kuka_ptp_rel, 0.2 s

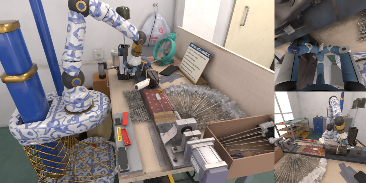R joints -24 10 -12 117 25 61 146, 378 165 829, -18 30 -94, -84 -54 -1, 3, tips 0 -12 132, 7 5 133, -7 5 131. Torso joints 347. Camera 239 -818 1294, 15 84 -52, 98 -19 -1

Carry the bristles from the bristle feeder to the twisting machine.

PTP_REL {A1 0.13, A2 -0.77, A3 -0.20, A4 -0.72, A5 -0.51, A6 1.40, A7 0.47}
GRIP(0.0)
SET_middle({middle_x -1.4, middle_y -0.2, middle_z 0.2})
